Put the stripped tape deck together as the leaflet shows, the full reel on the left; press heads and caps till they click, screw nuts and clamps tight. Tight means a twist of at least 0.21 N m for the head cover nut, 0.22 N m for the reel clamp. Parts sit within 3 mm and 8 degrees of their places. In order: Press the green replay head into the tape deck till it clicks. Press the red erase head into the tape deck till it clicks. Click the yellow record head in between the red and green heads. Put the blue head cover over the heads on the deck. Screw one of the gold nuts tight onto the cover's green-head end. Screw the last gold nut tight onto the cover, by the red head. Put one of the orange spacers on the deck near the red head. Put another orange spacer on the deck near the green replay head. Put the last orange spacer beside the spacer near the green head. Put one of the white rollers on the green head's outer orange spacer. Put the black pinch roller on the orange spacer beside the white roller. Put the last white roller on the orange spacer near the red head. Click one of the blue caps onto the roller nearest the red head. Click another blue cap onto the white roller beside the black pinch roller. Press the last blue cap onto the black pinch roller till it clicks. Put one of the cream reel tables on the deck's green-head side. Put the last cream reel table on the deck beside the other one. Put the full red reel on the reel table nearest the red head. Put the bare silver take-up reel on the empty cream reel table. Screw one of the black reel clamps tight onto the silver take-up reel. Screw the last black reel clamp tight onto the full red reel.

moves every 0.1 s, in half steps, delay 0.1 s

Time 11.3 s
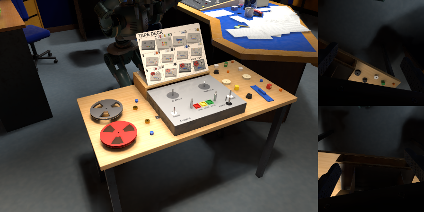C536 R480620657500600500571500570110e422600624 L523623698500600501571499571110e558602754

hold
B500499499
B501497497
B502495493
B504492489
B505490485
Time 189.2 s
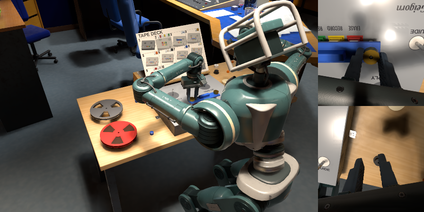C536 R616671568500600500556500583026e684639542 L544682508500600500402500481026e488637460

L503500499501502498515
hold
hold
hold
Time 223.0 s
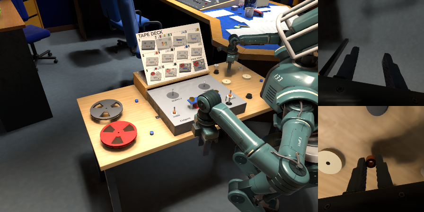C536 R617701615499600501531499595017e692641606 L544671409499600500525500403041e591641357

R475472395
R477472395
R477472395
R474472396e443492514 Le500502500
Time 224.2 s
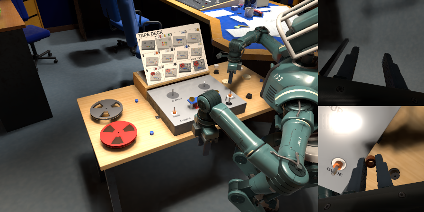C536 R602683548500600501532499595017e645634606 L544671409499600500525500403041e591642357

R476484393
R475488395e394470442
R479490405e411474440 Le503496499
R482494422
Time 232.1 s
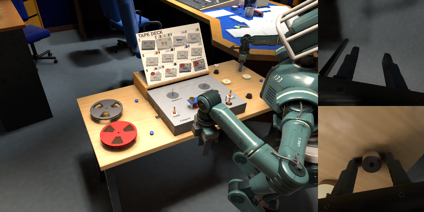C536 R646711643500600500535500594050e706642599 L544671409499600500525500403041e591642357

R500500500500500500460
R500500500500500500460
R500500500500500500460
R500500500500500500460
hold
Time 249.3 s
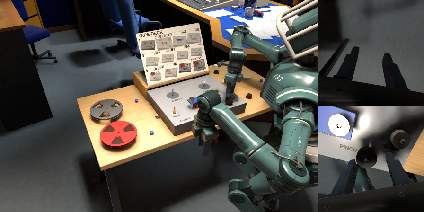C536 R596681523500600500557500582050e622630594 L544671409499600500525500403041e591641356

R508502595
R509508603
R508510604
R508512604e598512535
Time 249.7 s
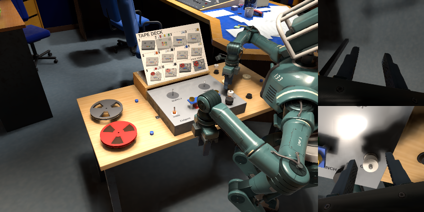C536 R597683544500600500557501582050e641634605 L544671409499600500525500403041e591641356

R508514604
R508514604502498501500
R508514604
R506514604
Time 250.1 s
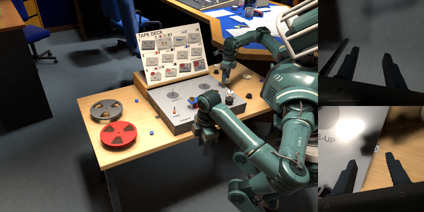C536 R599685566500600500556500583050e661637609 L544671409499600500525500403041e591641356

R508514604
R508514604
R508512604
R508514604
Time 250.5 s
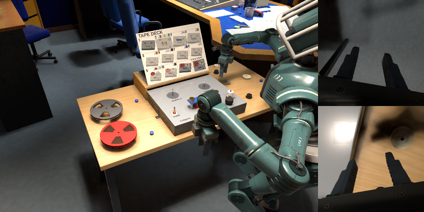C536 R600688588500600500556500583050e673640610 L544671409499600500525500403041e591641356

R506514604
R506514604
R506512604500498500500
R507512602
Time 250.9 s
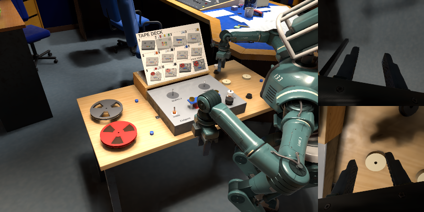C536 R602691611500600500556500583050e677641609 L544671409499600500525500403041e591641356

R509514603
R508514604
R506514604e481494503 Le500502500
R505514603
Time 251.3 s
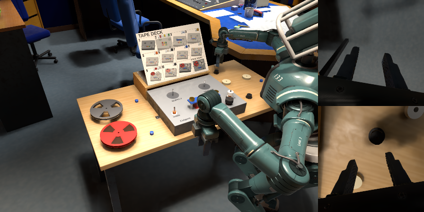C536 R604694633500600499555500583050e675641609 L544671409499600500525500403041e591641357

R505512603
R505514592
R504512579
R501516553
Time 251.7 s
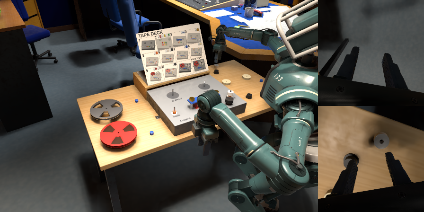C536 R605697652500600499555500583050e667641610 L544671409499600500525500403041e591641357

R499520528
R498514510
hold
R498500499
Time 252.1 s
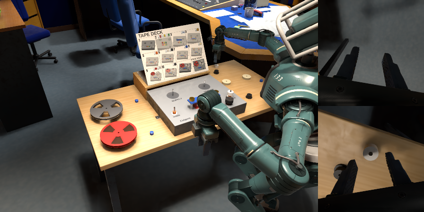C536 R605700656500600500555500583050e665642610 L544671409499600500525500403041e591641357

hold
hold
hold
R501510498
R503524499
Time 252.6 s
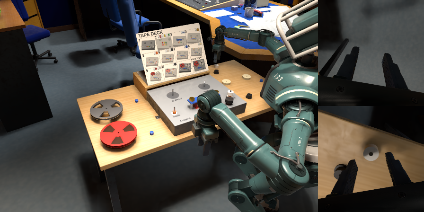C536 R605700656500600500555500583050e665642610 L544671409499600500525500403041e591641357

R503538499
R501546498
R501542498500498500500
R500530500
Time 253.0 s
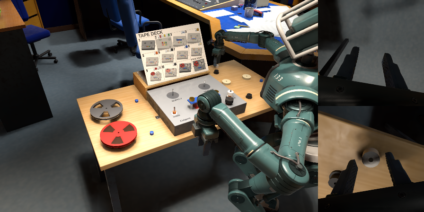C536 R606709656500600500555500584050e665644610 L544671409499600500525500403041e591641357

R500516500
hold
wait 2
R500500500500500500460
R500500500500500500460
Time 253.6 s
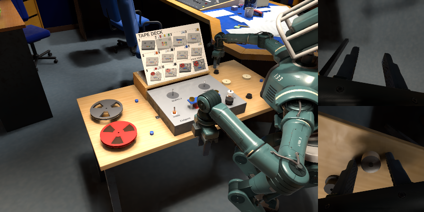C536 R606711656500600500555500584050e664645610 L544671409499600500525500403041e591641357

R500500500500500500460
R500500500500500500460
hold
hold
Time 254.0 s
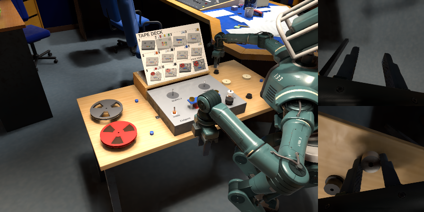C536 R606711656500600500555500584030e664645610 L544671409499600500525500403041e591641357

hold
hold
R500482496
R499466487
R499460462500498500500
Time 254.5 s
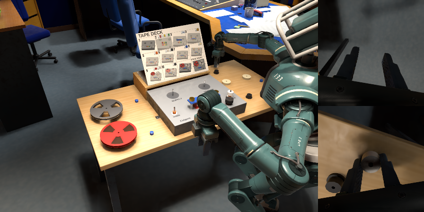C536 R605708654500600500555500584030e666644610 L544671409499600500525500403041e591641357

R499464434500494500500
R496468411500492500500
R494470396500492500500
R493472392498492499500
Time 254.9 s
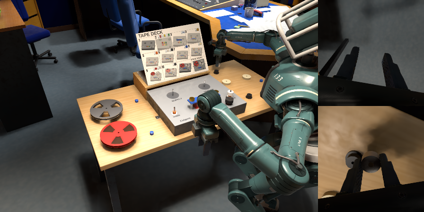C536 R605701637500600501550499586030e675642609 L544671409499600500525500403041e591641357

R492474391498490499500
R492474391498490499500
R490474390498492499500
R488474390498492499500
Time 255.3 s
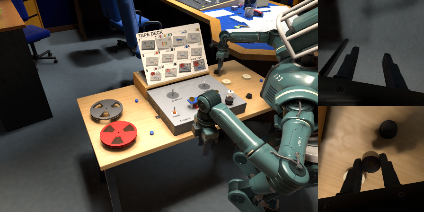C536 R603695614500600501545499589030e679642609 L544671409499600500525500403041e591641357

R485474391498490499500
R485474391498490499500e474488504 Le500502500
R485474391498492499500
R485474392498492499500 L503500499
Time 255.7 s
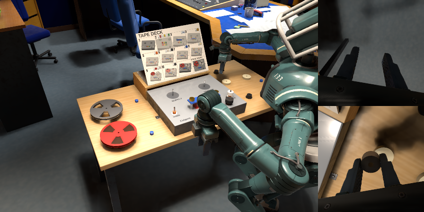C536 R600689591500600501539499592030e673640610 L544671409499600500525500403041e591642357

R483476392498490499500
R482474393499490502500
R480474393499490502500e426478493
R477474394498492499500e415476489 Le500498500
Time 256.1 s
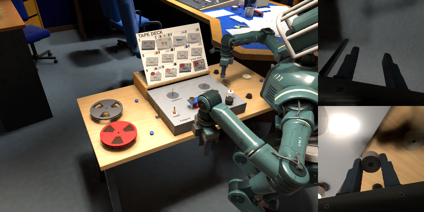C536 R597684568499600501532500595030e660637609 L544671409499600500525500403041e591642357

R475472395498492499500e407478483
R477474394498492499500e402480474
R477474394500490500500e402472465
R475474395500490500500
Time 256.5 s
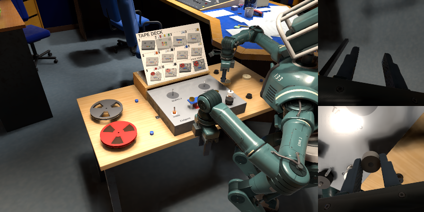C536 R592679546500600501526499597030e639632604 L544671409499600500525500403041e591642356

R473476394499492502500
R471482393497492501500
R469488392498490499500
R468496394500490500500
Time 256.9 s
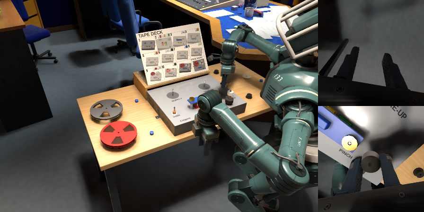C536 R586675523500600500520500598030e618627591 L544671409499600500525500403041e591642356

R468502394499490502500
R466506395499490502500
R463508396498490499500
R461510395500492500500
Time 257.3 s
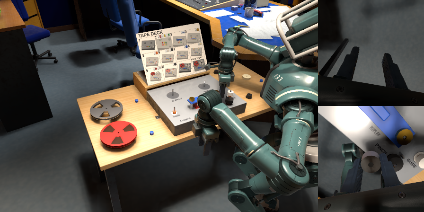C536 R579675501500600501512499599030e602626572 L544671409499600500525500403041e591642356

R459508396499492502500
R459508396499490502500
R458508398499490502500
R461508401499492502500
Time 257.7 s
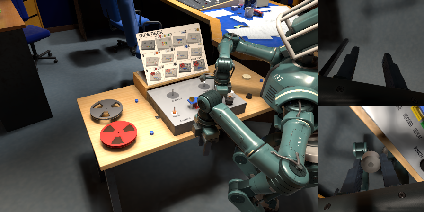C536 R570677479500600501506499600030e593626550 L544671409499600500525500403041e591642356

R462508409499492502500
R470506430497494501500
R477504453497496501500
R488502477
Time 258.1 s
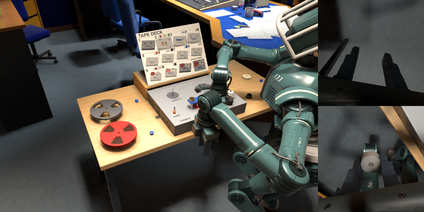C536 R564678463500600500502500600030e591627533 L544671409499600500525500403041e591642356

hold
hold
hold
hold
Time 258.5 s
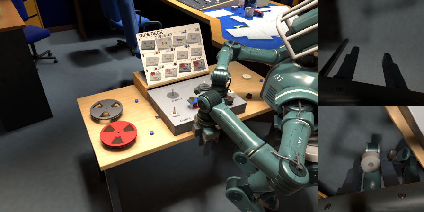C536 R564679462499600500501500600030e591627533 L544671409499600500525500403041e591642356

hold
B501502496
B502506490
R498500499 B504511482
B505516475
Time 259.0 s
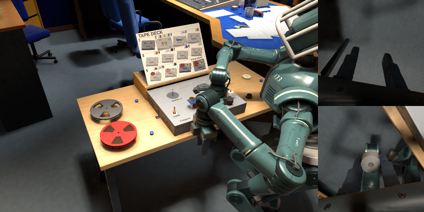C536 R562679463499600500504500600030e591627533 L541671410499600500522500402041e586642356

B507520468
B508523461
B510527455
B511530450
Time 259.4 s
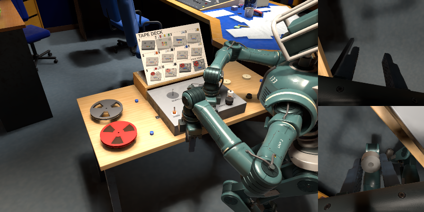C536 R555679466499600500515500599030e591627532 L528671416499600500511500401041e567642358

B512532446
B513534442
L499500502 B514536440
B514538438
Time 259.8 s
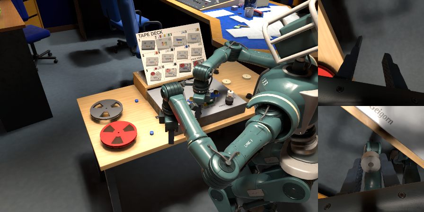C536 R545679472499600500531500595030e592627531 L510671428499600500494500400041e538642363

B514538437
B514538436
B515537436
B514536438
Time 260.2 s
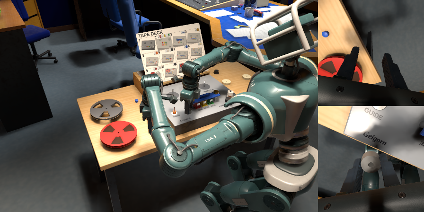C536 R535679481500600500549500587030e592627530 L492671444499600500476500403041e508642375

B513535441
B512533445
B511531449
B510528454
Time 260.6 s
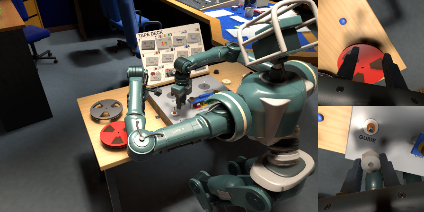C536 R527679490500600500562500578030e592627529 L479671461499600500460500408041e484642391

B509524460
B508520466
B506517472
B504513479
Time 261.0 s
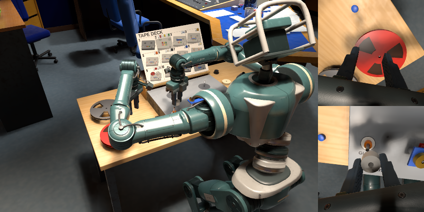C536 R523679497500600500570500571030e592627529 L472671473499600500451500413041e470642402

B502508487
B501503494
hold
hold
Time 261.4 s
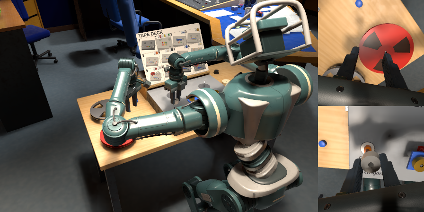C536 R523679498500600500572500569030e592627529 L471671475499600500448500414041e467642405

hold
hold
R494502493500498500500
R490504489
R491512491
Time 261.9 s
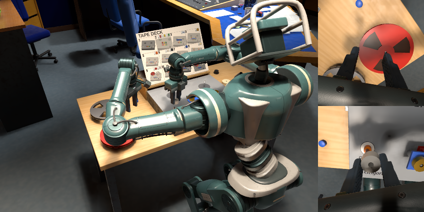C536 R522679497500600500571500570030e591627528 L471671475499600500448500414041e467642405

R497520497
R500516500
hold
hold
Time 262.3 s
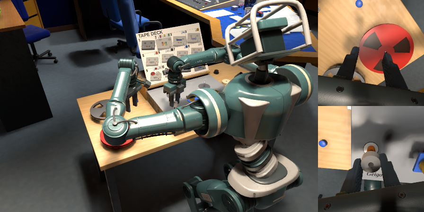C536 R521682497500600500571500570030e590629528 L471671475499600501448500414041e467642405

hold
R500508500
R501516498
R501518498
R501516498
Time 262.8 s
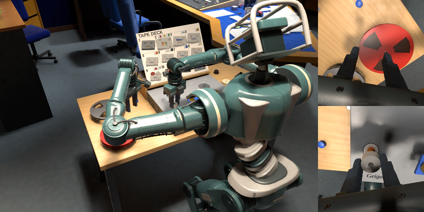C536 R521684497500600500571500570030e590630528 L471671475499600500448500414041e467642405

hold
hold
hold
R500512500
R500524500
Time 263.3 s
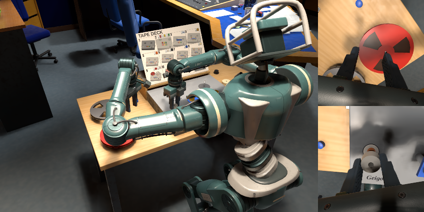C536 R521686496500600500571500570030e590631528 L471671475499600501448500414041e467642405

R500528500
R500522500
R500512500
hold
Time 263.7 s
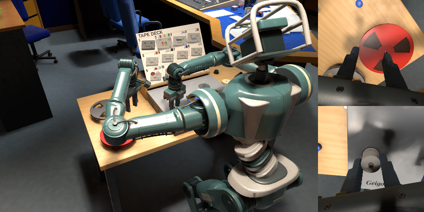C536 R522691496500600500571500570030e590633528 L471671475499600500448500414041e467642405

hold
R500500500500500500515
R500500500500500500514
hold
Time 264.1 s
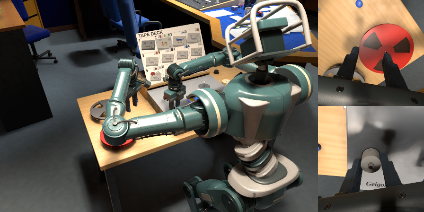C536 R521691496500600500571500570041e590633528 L471671475499600500448500414041e467642405

hold
hold
hold
R501484503 L500500500500500500497
R505464504
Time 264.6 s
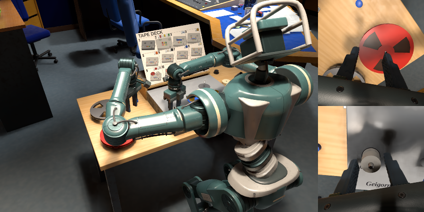C536 R522690497500600500571500570044e590633528 L471671475499600500448500414041e467642405

R519446511500504500500
R540438518500510500500 L502502501
R565446531500516500500 L511512500
R582460541500520500500 L521524503
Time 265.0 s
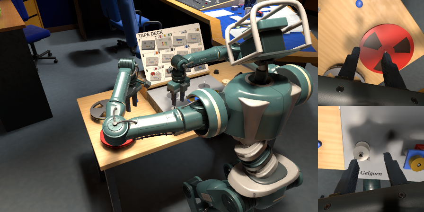C536 R532677502499600501577500564044e598626534 L473673475499600500448500414038e467642405

R593478546501522498500 L534544502
R595490547501524498500 L547560503
R598498546499524497500 L556570503
R598498546498524499500 L559574505
